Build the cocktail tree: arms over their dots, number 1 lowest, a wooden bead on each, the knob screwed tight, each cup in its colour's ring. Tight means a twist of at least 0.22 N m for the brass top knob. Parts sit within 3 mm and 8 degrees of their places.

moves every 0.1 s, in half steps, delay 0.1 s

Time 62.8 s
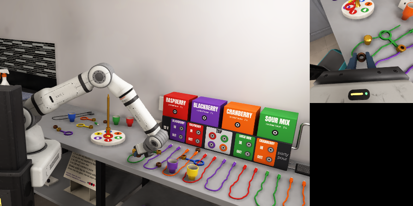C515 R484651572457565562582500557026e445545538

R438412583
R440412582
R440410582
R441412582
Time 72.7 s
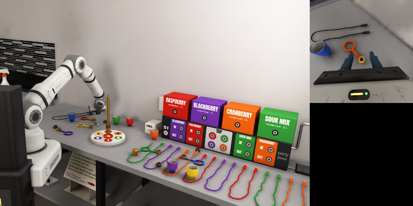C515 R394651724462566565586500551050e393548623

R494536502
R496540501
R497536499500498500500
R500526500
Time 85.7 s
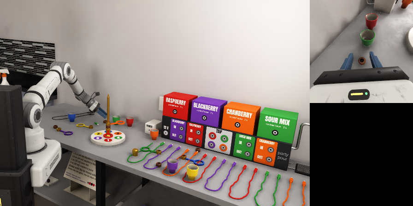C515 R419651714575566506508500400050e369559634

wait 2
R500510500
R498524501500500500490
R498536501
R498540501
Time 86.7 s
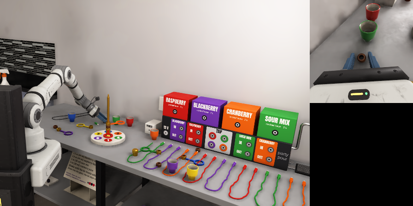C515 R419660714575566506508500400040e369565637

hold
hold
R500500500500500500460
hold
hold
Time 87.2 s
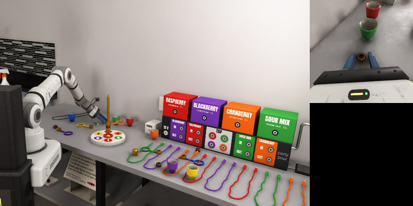C515 R419662714575566506508500400040e369566637

hold
hold
hold
hold
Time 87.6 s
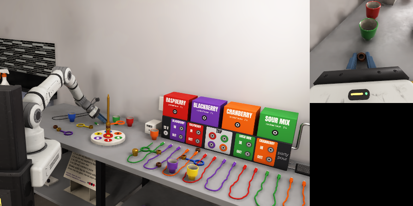C515 R419662714575566506508500400027e369566637

hold
R499490498
R500478494
R501460478
R503446461500502500500
R506424437500504500500
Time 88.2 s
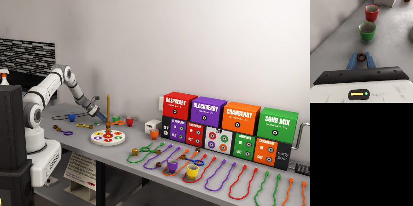C515 R419658713575566506508500400027e369562636

R506410420500506500500
R508400406500506500500
R508396402498506501500
R510394399498508501500
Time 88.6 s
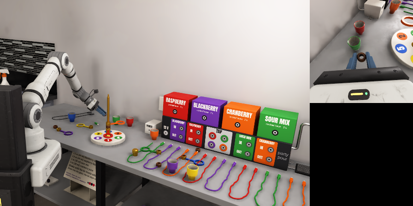C515 R420641698575566505506501400027e369542625

R508394400500508500500
R508394400500508500500
R508392402498508501500
R509392404498510501500
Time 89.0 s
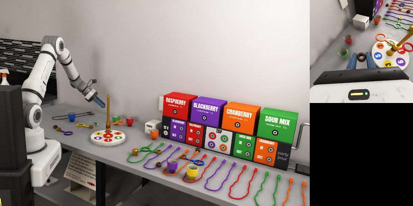C515 R422620679575566502502501400027e369521607

R508392406498510501500
R505396411499510498500
R505404418499510498500
R507426434500508500500
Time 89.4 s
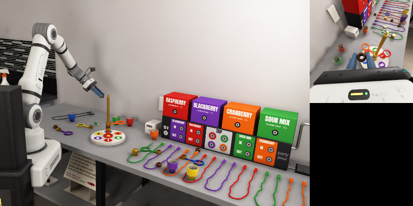C515 R423599660575566497496500400027e367507586

R506446451498506501500
R506468468
R504480480
R504490488500502500500
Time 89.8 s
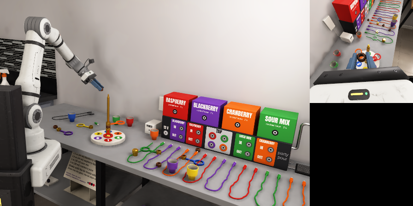C515 R425587649575566494492500400027e366501573

R504494492
hold
hold
hold
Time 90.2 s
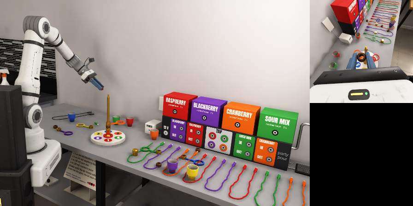C515 R425585647575566493491500400027e366501571

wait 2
R511500494
R523502488
R540504480
R548506475
R547506475
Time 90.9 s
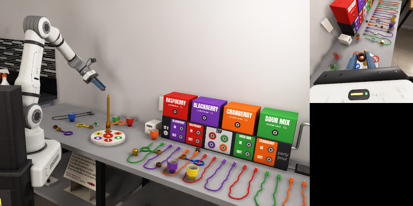C515 R429586645575566493491500400027e367501570

R536506481
R520512491
R509518495
R502522499
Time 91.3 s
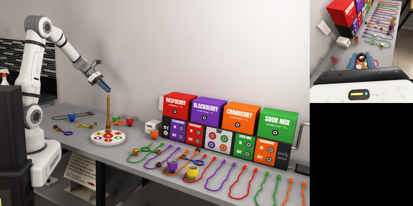C515 R437587641575566493491500400027e369500569

R500522500
R500524500
R500524500
R500524500
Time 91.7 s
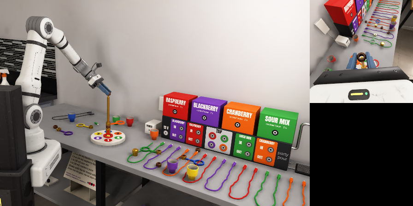C515 R437592641575566493491500400027e370501572

R500528500
R500544500
R500564500
R500586500
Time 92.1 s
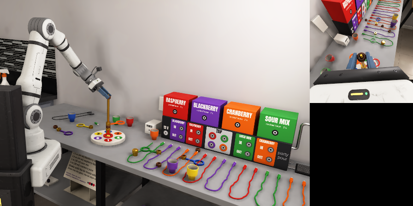C515 R437598641575566493491500400027e371503575

R500600500
R500606500
R500602500
R500586500
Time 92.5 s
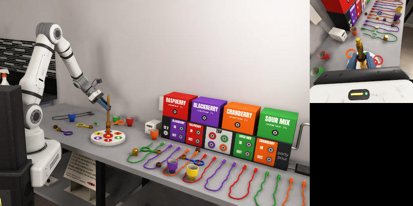C515 R437617641575566493491500400027e375508587

R498566501
R498544501
R500526500
R500514500
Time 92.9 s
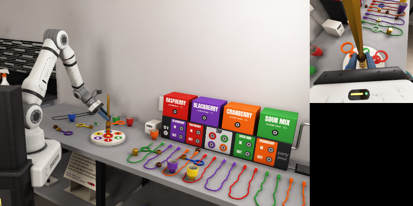C515 R437632641575566493491500400027e378515597

R500508500
hold
hold
hold
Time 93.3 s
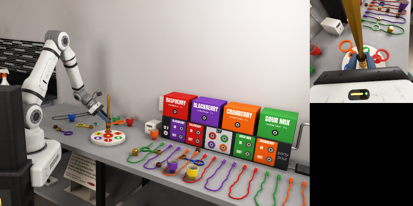C515 R437634641575566493491500400027e378516599

R500500500500500500515
hold
hold
hold
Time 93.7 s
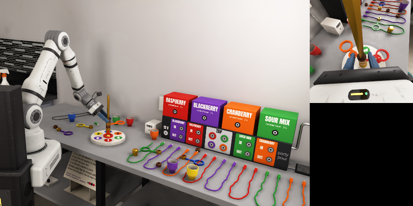C515 R437634641575566493491500400042e379516599

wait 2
R491492499
R481484500
R464472506
R450468515500502500494
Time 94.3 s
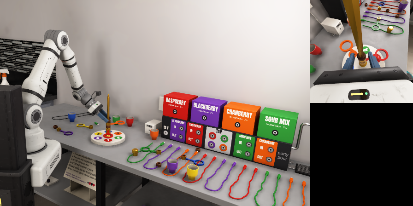C515 R436633641575566493491500400042e377515598

R434478536501506502500
R423496558501510504500
R417518579500514506500
R417532590501518508500
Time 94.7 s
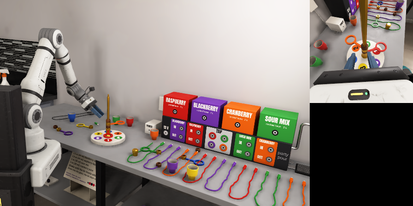C515 R423628648574567491487501401036e370514599

R421542595502520512500
R423548594503520514500
R426552593506518517500
R430554592506518517500
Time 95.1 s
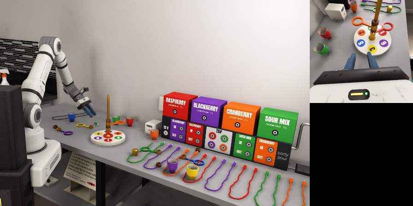C515 R407636666567572482474500403036e364526613

R441550580506516517500
R453546565505514515500
R469536545506510511500
R483526529505506507500
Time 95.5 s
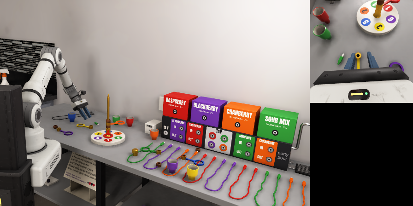C515 R394646683556579477463499407036e361540624

R493520515
R496514508
R499510503501500502500
hold
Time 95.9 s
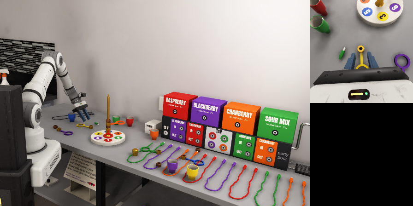C515 R391651687553581477461500408036e361545628

R502502499
hold
hold
hold
hold
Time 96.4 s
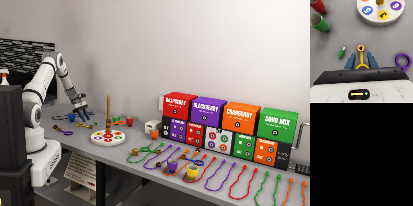C515 R391652687553582477460500408036e361545628

R500510500500502500500
R499524503502502499487
R499536503
R499540503
R500534500
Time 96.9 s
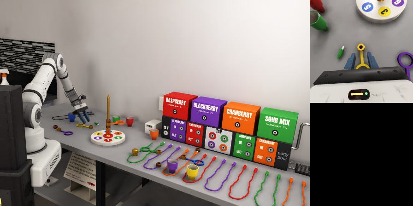C515 R391656687553582477460501409036e361547629

R501524502
R500514500
R500508500
R500504500
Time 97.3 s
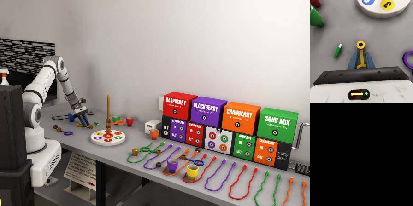C515 R391662688553582477460501408023e361551631

hold
hold
R499500498500500500477
hold
hold
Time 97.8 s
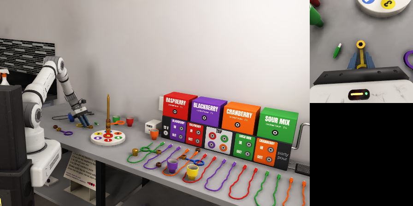C515 R391662688553582477460501408023e361551632

R500498500
hold
hold
hold
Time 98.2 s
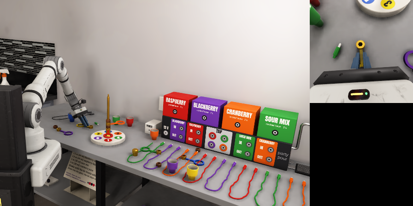C515 R391662687553582477460501408009e361551631

hold
R502488499
R503474497
R511450488500498500500
R520430478500496500500
R534408463500494500500
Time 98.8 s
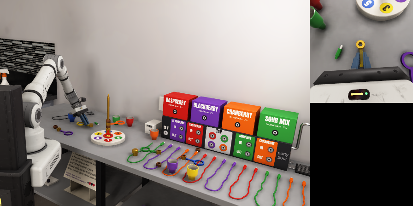C515 R392657687553582478460501408009e361548629

R545396453498492501500
R551390446498492501500
R553390446499494498500
R553390446
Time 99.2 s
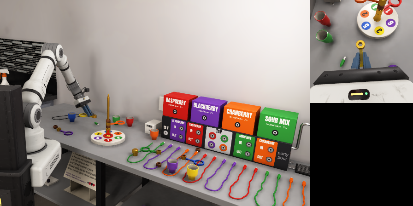C515 R400638678553582480465500406009e365531617

R556388447
R558388448
R559390450
R558392448
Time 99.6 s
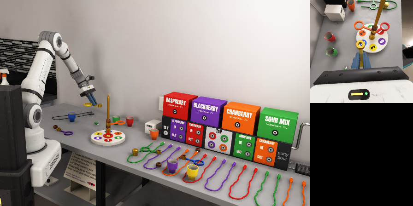C515 R412615668554582481466501406009e369516601

R558394448
R554404449500502500500
R548420454
R536446464
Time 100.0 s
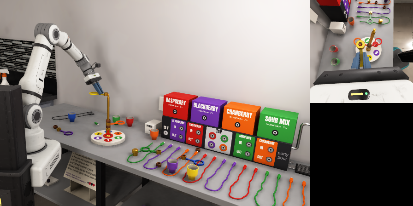C515 R423594657554582481466501406009e371507586

R526466472497502499500
R516482480
R509492484
R505498490
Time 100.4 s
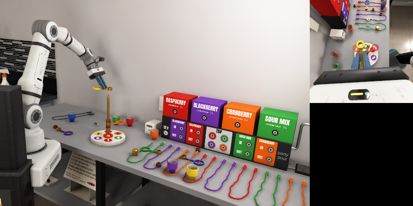C515 R429586651554582480465500406009e372504580

R502500495
hold
hold
hold
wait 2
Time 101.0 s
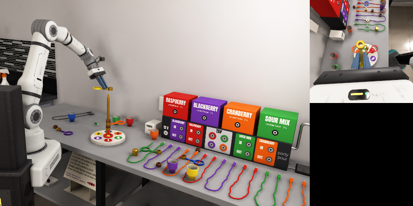C515 R430586650554582480465500406009e372504579

R497500491504500505500
R493502481505498509500
R492502471505498513500
R490506470505498515500
R493512481
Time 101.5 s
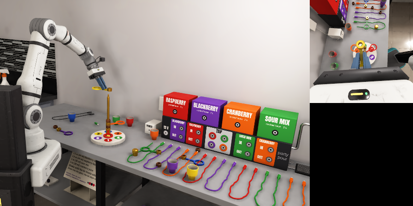C515 R429586647550585482466500406009e371503575

R497518491502500506500
R499524498
R500526500
R500524500
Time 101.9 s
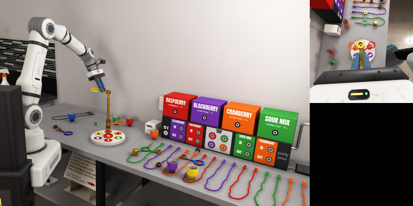C515 R428590644545588484466500406009e372502573

R500524500
R500526500
R500530500
R500528500
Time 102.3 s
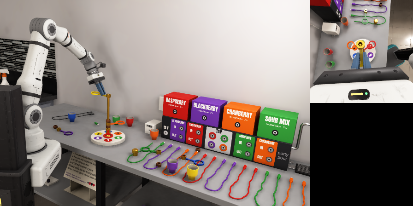C515 R428595644545588484466500406009e372503575

R500524500
R502518499
R502512499
hold
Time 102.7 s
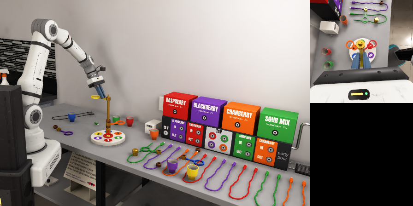C515 R428600644546588484466500406009e373503577

hold
hold
R501512497
R501526497
R502552499
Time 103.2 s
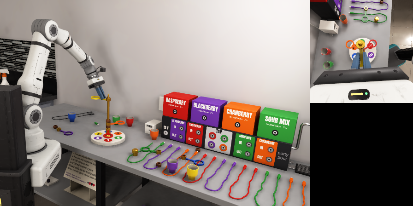C515 R428601644545588484466500406009e373504577

R502572499
R502590499
R500594500
R500582500
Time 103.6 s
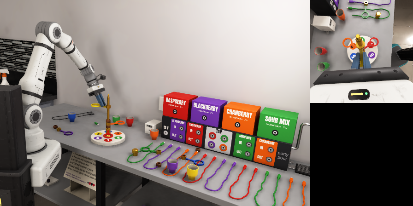C515 R428614644545588484466500406009e376507584

R500562500
R499538498
R499524498
R500514500
